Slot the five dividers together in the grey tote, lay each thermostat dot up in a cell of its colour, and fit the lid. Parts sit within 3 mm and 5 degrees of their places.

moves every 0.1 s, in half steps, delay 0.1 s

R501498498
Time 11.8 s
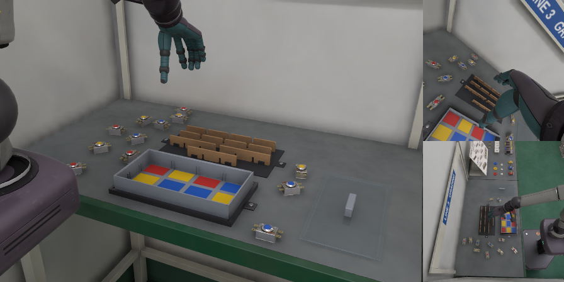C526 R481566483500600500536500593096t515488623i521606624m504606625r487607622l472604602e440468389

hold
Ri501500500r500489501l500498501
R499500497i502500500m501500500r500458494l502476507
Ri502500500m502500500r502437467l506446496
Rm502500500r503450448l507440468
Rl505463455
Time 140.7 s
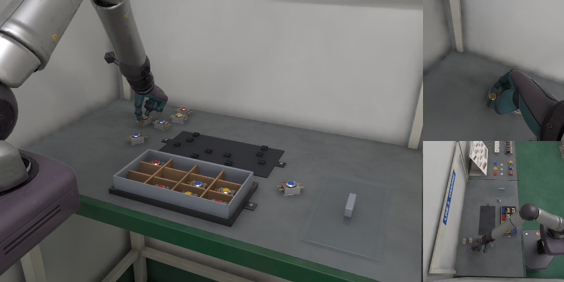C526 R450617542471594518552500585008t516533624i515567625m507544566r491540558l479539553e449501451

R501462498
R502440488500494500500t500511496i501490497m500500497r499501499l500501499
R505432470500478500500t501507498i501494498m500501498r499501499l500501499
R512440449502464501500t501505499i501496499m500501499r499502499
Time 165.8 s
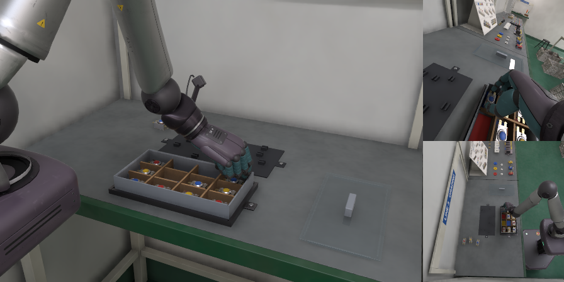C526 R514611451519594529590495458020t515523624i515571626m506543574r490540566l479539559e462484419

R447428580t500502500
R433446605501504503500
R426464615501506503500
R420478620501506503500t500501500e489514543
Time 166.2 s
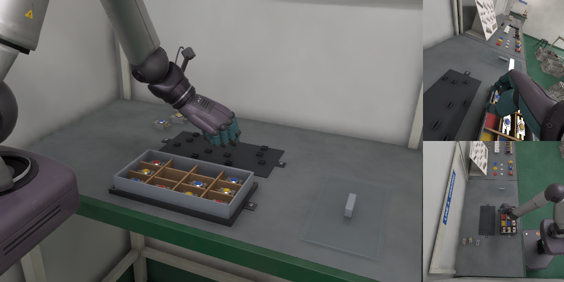C526 R504599466519594529589496455018t515524624i515570626m506543574r490540566l479539559e451478419

R420486621501506503500
R419492623501506503500
R419494623501506503500
R419498623501506503500
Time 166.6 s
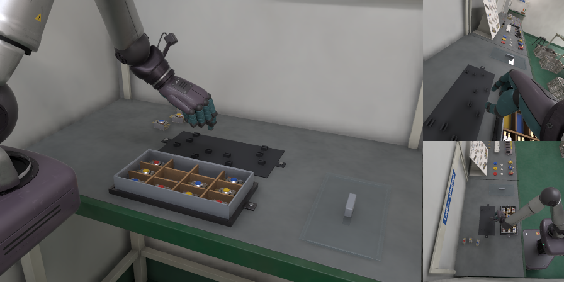C526 R493597483519594529588497452018t515524624i515570626m506543574r490540566l479539559e450481425

R419502623501506503500
R422506622501506503500
R420510621
R422512622501504503500
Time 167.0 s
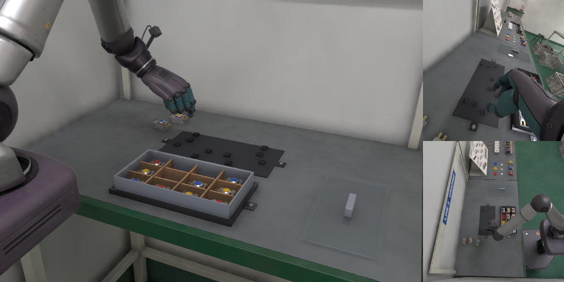C526 R480598504519594528586498449018t515524624i515570626m506543574r490540566l479539559e449488437

R422520620501506503500
R422528620
R431538604502506501500
R447544582502504501500
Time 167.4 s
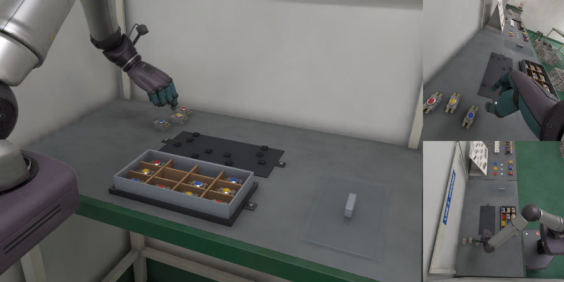C526 R468601524519594528585499447018t515524624i515570626m506543574r490540566l479539559e445499451

R465540552
R483526526
R495512509502500501500
hold
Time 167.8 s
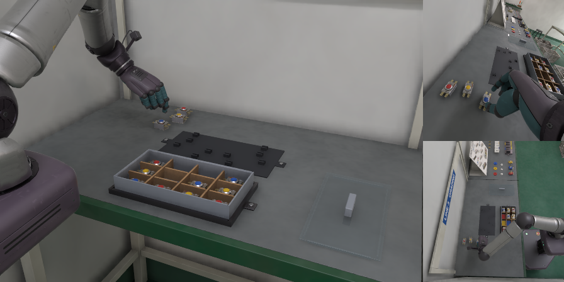C526 R462607533519594528584499445018t515524624i515570626m506543574r490540566l479539559e441510460

R501500498
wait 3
R503498497
hold
hold
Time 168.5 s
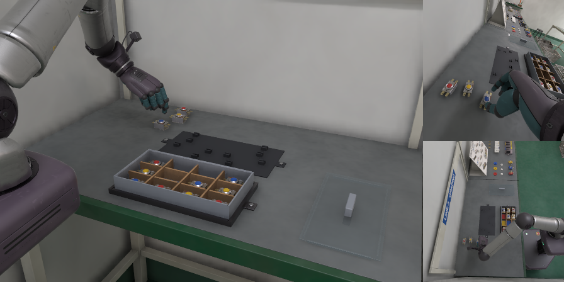C526 R462608533519594528584500445018t515524624i515570626m506543574r490540566l479539559e441510460

R511518504500504500500
R516538509500506500500
R516552509500506500500
R509548505
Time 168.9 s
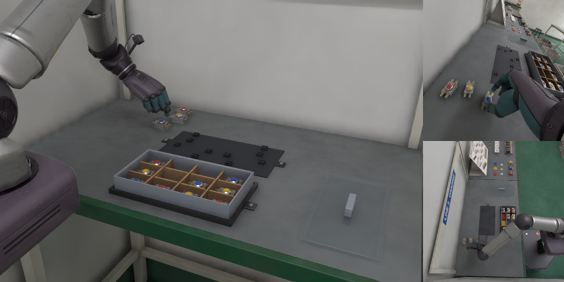C526 R464611534519594528583500444018t515524624i515570626m506543574r490540566l479539559e441512461

R504534499502502501500
R503518499
hold
hold
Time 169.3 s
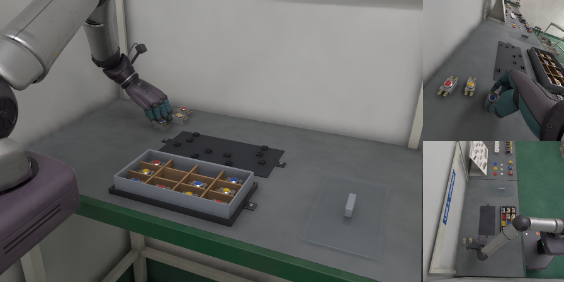C526 R464617535520594528582500443018t515524624i515570626m506543574r490540566l479539559e442517464

Rt500505500i500494500
hold
Rt499500500i501493500
Rt500502500i501495499
Rt500509498i501490497m500500498r500500499l500501499
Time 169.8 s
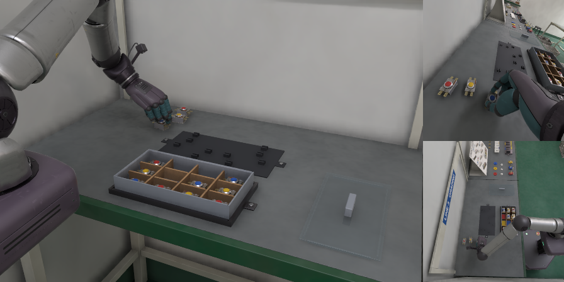C526 R465617535520594528582500443014t515526625i515566626m506543574r490540566l479539559e442517464

Rt501511498i501489497m500500497r500500497l500500498
Rt500510498m500500497l501500497
Rt500510497i501490497m500500497r500500497l501500497
Rt501511497i502489497m500500497r500500497
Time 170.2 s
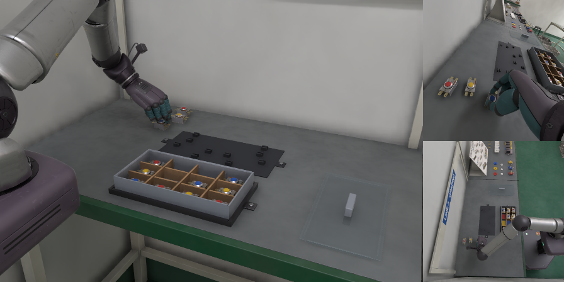C526 R465616535520594528582500443009t516529624i515563625m506543571r490540563l479539557e442517464

Rt501513496i502488496m500500497l500500498
Rt501514496i502487496m500500497r500500497l500500498
hold
Rm500500497r500501497l500501498
R499488497
R499462497
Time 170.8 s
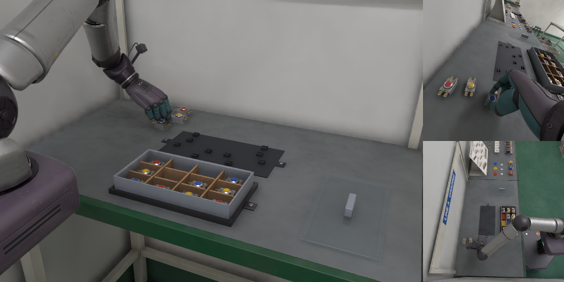C526 R465616535520594528582500443009t516529624i516563625m506544566r490541558l479540553e442517464

R505436478500498500500t500512497i501489496m500501498r500501499l500501499
R511422445500496500500t500507498i501493498
R518428409500494500500t500506499i501494499r499502499l500501499
R522444383500492500500m500500501r499501500l500501500
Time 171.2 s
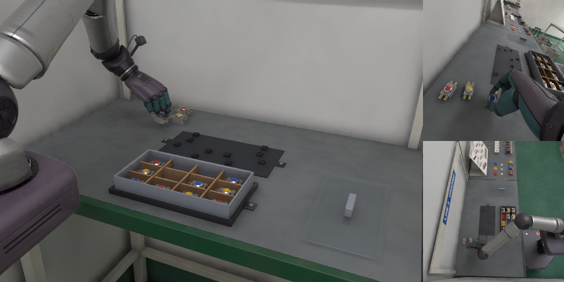C526 R465609532520594528582500443010t515529624i515563625m506544564r490542557l478541552e443511460

R525460367500492500500t501507498i501493498m500500501
R527472362500492500500t501508498i501491497
R528480358499492502500t501510497i501490496m500501499r500500499l500500499
R526486357497492501500t501512497i501489496
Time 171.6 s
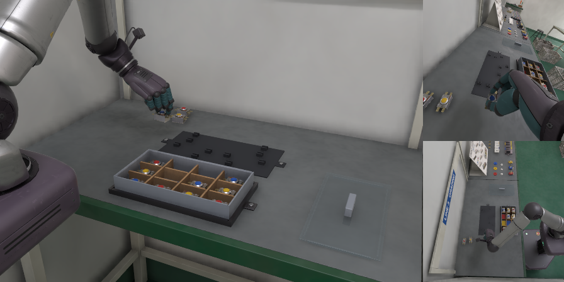C526 R469601513518594530585500447010t515529624i516562625m506544564r490543557l478542552e446494446

R526490357498492499500t501513496i502487496r500501499
R526494357498492499500t501514496
R526496357500492500500
R526498357500490500500
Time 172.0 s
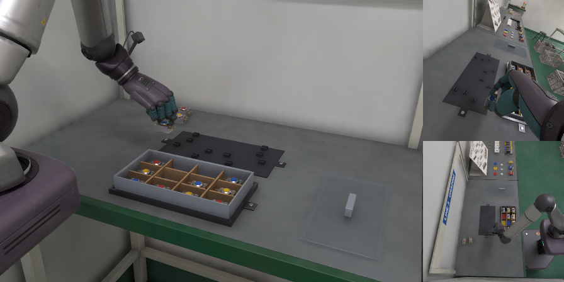C526 R473600487517594530588500452010t515529624i516563625m506545563r490543556l478542551e446481429

R526504357500490500500
R526508359499492502500
R524516371497494501500
R519524395497494501500
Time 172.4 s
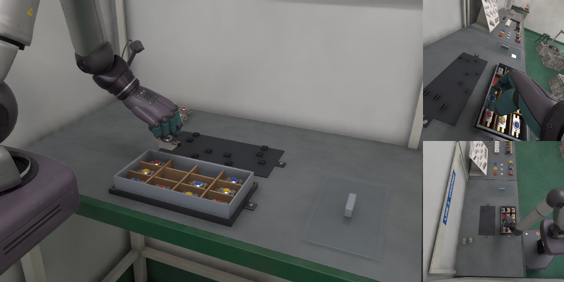C526 R477600468515594531590500456010t515529624i516563625m506545563r490543556l478542551e443475420

R513524426
R507516458
Rt501509498i501491497m500500499
R500502494t501505498i501494498
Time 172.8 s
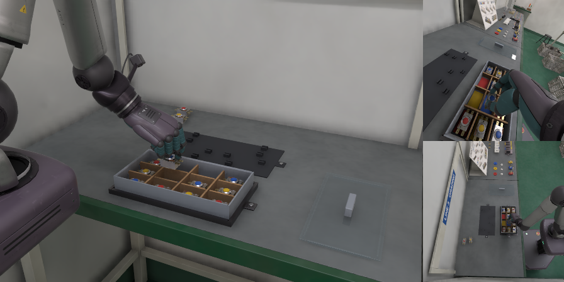C526 R479604454514594531591500459010t515529624i516563625m506545563r490543556l478542551e444474416

Rm500499501r500499501l501500501
Rm500499502
Rt500506499
hold
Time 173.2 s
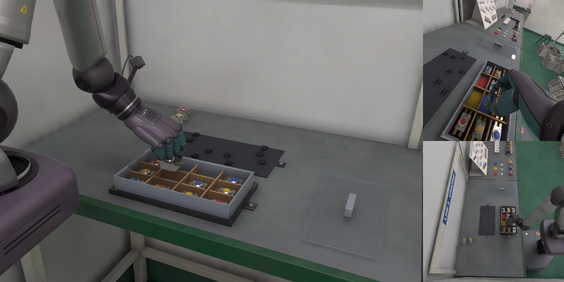C526 R479604453514594531591500459010t515528624i516562625m507544564r490542557l478542552e444474416

R501510498
R501530498503502499500
R501548498
R501558498
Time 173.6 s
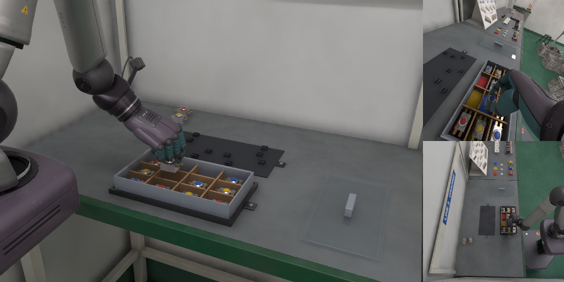C526 R479607453514594531591500458010t515528624i516562625m507544564r490542557l478542552e447477420

R500552500t501505499i500496499m500500502r500500502l501499501
R501538498t501502500i499500500m500501504r500500503l501499504
R501522498t500498500i499505500m500500504r500499504l500499503
R499510497t500497500i499506500m500499507r500498506l500499505
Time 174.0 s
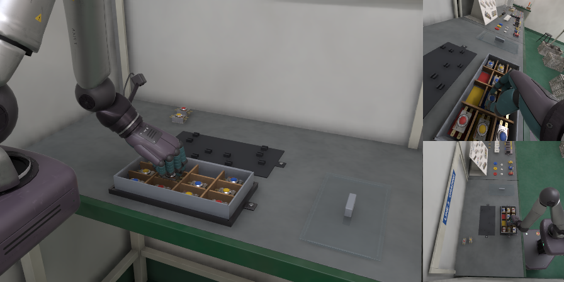C526 R480614453515594531591500458010t515528624i516563625m507544566r490542559l479541553e451482426

Rl500499504
Rt500498500m500499504l501499504
Ri500501500m500500502r500500502l500500502
Rl500500501
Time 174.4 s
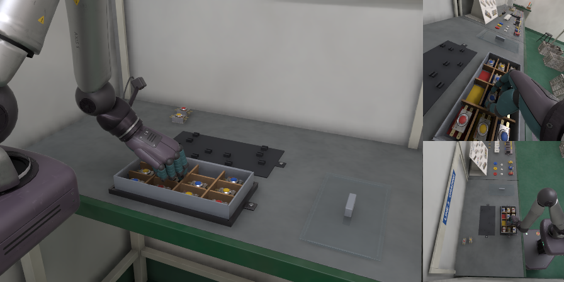C526 R479615453515594532591500458015t515526624i515568625m507543573r490540565l479539559e452483428

R501496498t500499500i500502500
R501474498
R501450504
R497438535
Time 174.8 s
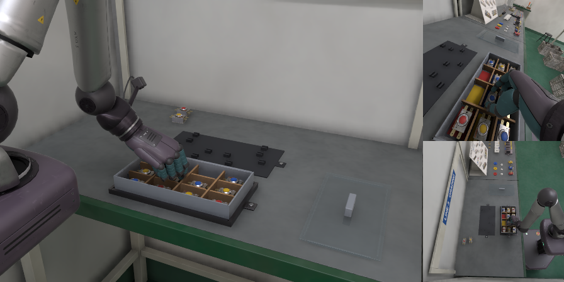C526 R480615453515594531591500458016t515525624i515569625m507543574r490540566l478539560e452482427

R494442572
R493456607500498500500
R492470623
R492480632499496502500
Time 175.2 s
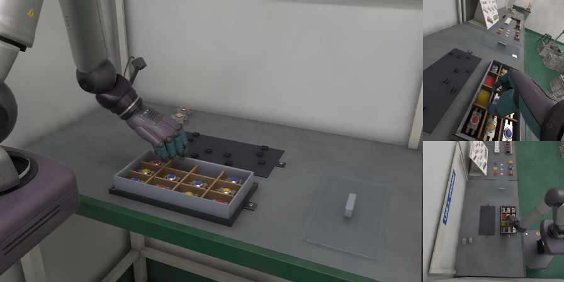C526 R479605465515594532591500458017t515525624i515570625m507543574r490540566l478539560e445478423

R492486632
R491490634500496500500
R491492634
R491494634500496500500
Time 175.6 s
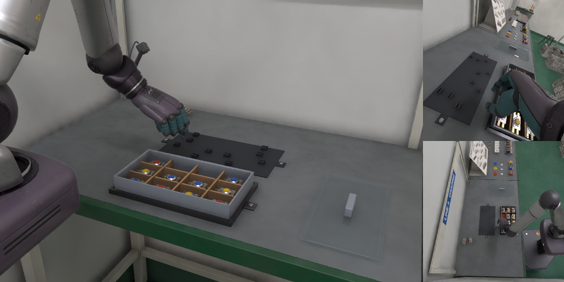C526 R478603484514594531591500460017t515525624i515570625m507543574r490540566l478539560e447481429

R492496632
R492498632502496501500
R494500632
R493504634
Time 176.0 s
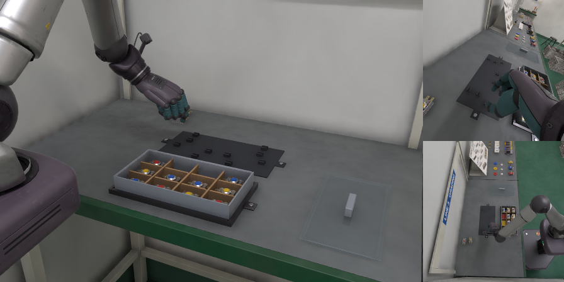C526 R477602506513594531592500461017t515525624i515570625m507543574r490540566l478539560e448489439

R494506632500498500500
R492510632500496500500
R491514627
R493520609
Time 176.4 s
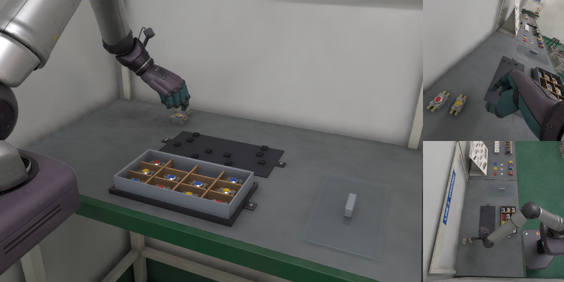C526 R476604531512594531593500463017t515525624i515570625m507543574r490540566l478539560e448505454

R494524584503498499500
R499520550
hold
hold
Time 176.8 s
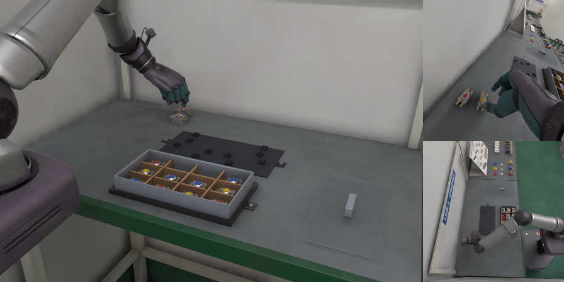C526 R475607544512594531593500464017t515525624i515570625m507543574r490540566l478539560e447513460

hold
hold
R506520508500494500500
R510540516500490500500
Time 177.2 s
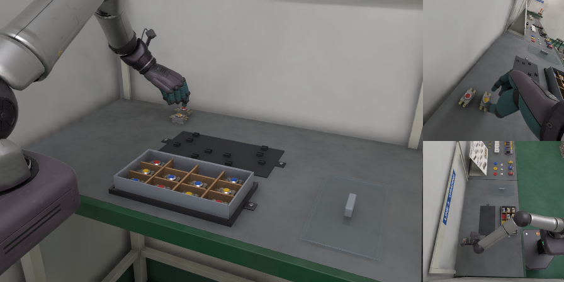C526 R475608545513594532593500464017t515525624i515570625m507543574r490540566l478539560e447514460

R510552516
R506546508
R502532501
R501518498
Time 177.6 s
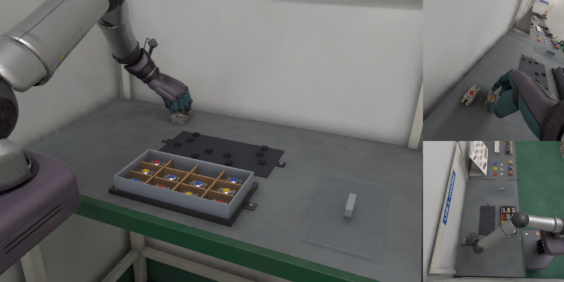C526 R476615547511594532595499468017t515525624i515570625m507543574r490540566l478539560e447519462

R501508498
hold
Rt500504500i500496500
hold
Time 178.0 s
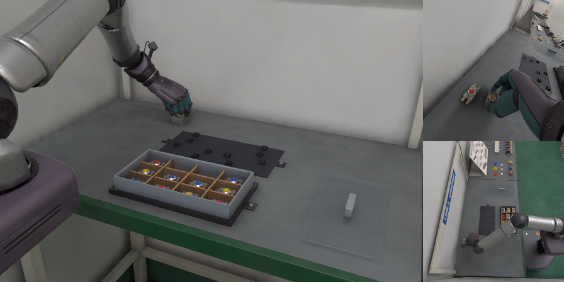C526 R476617547511594532595500468017t515525624i515570625m507543574r490540566l478539560e447521463

Rt500504500i500496500
Rt500502500
Rt500508498i501492498m500500498r500500499l501500499
Rt501511497i502489497m500500497r500500497l501500497
Rt501511497i502489497m500500497
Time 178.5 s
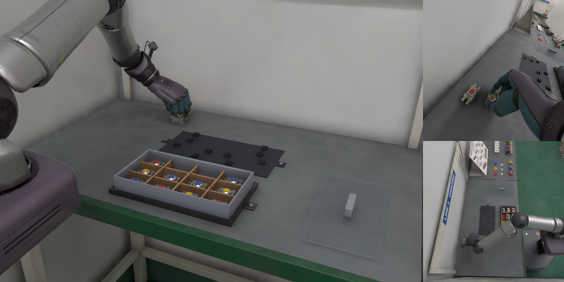C526 R476617547511594533595500468009t516530624i516565625m507543572r490540565l479539558e447521463

Rt500510497m500500497r500500497l501500497
Rt500511497i501489497m500500497r500500497l500500498
Rt500512497i501488497m500500497l500500498
Rm500500497r500500497l500500498
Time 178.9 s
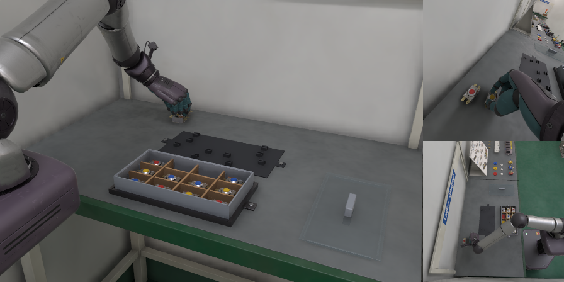C526 R476617547511594532595500468009t516530624i516565625m507543569r490540561l479539556e447521463

hold
Rm500500497r500501497l501501498
R501488498
R501462498
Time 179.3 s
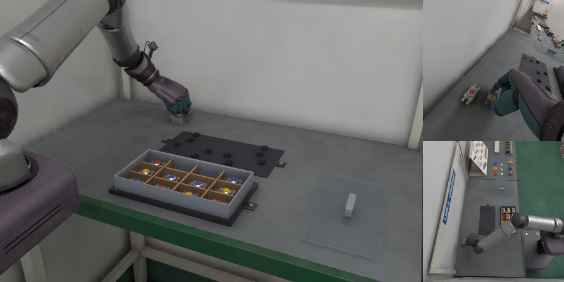C526 R476617547512594532595499468009t516530624i516564625m507544565r490540558l479540553e447521463

R503436478t500509497i501490497m500501498r500501498l500501498
R505422443502502501500t501505499i501494499
R509428406t501504499i501496499r499502499
R513444380500504500500m500500501r499501501l500500501
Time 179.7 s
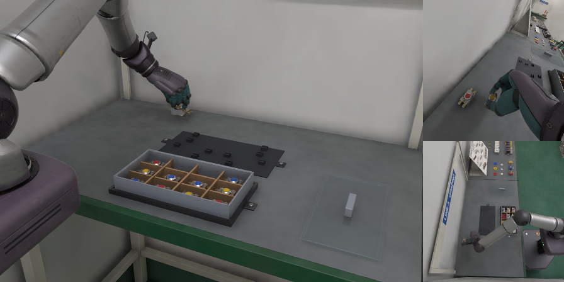C526 R476608543511594533595500468009t515530624i516564625m507544563r490542556l479541551e448514460

R513460366499504502500t500505498i500495498
R516474358499506502500t500507498i500493498r500501500
R514480356t501508498i501492498m500501499l500500499
R514486356498506499500t501510497i502490497r500501499
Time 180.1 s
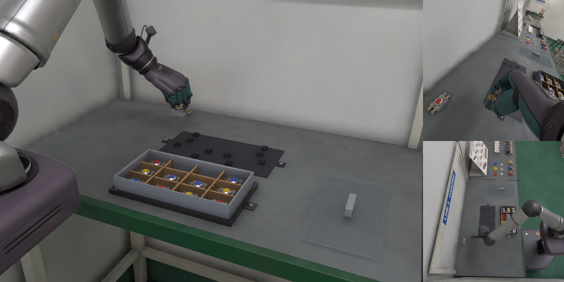C526 R478601522512594533594500465009t515530624i515564625m507544564r490543557l478541552e450498447

R514490356t501511497i502489497
R514494356498506499500t501512497i502488496r500500499l500501500
R514496356
R514498356499504502500
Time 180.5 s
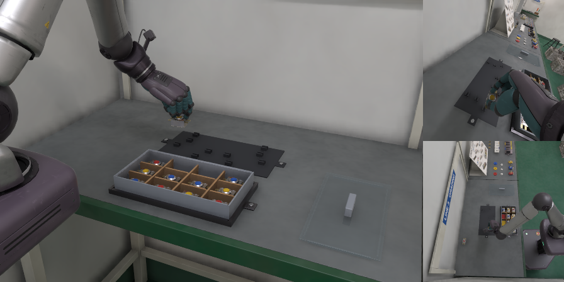C526 R481600499513594532593500463010t515530624i516564625m507545563r490543556l478542551e450486435

R512502355499504502500
R512508355500506500500t501510497i501491497
R513516368t501506499i500495499
R509524392500504500500t501507498i500494498
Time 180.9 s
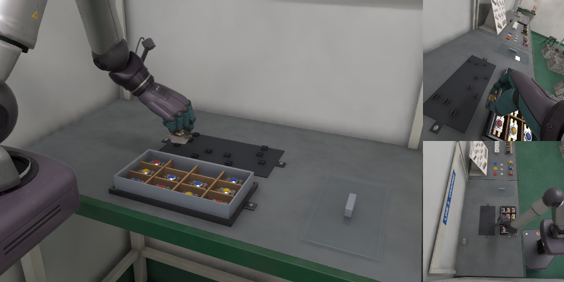C526 R483600476514594532592500461010t515530624i516564625m507545563r490543556l478542551e447478423

R507524425t501509498i501492498
R503516457t501507498i501493498
Rt500504499i500496499
Rm500499501r500500501l501499501
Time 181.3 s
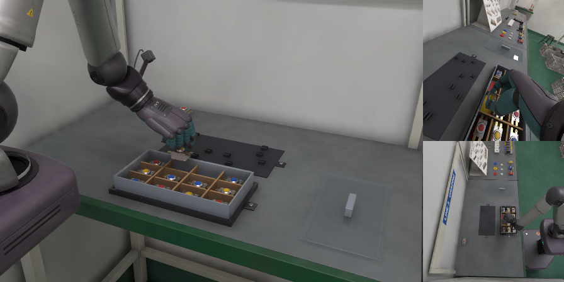C526 R484604464514594532592500460010t515530624i516564625m507545563r490543556l478542551e447477420

Rr500499501
Rm500499502r500499501
R501504498
R501522498498502499500
R501540498498506499500
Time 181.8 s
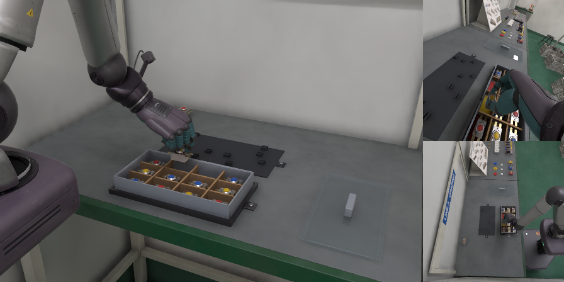C526 R484604464514594532591500460009t515530624i515564625m507544565r490542557l478541552e447477420

R500554500
R500556500r500500501l500500501
R501544498t500502499i500498499m499500502r500500502
R499530497t500498500i500502500r500500504l501498503
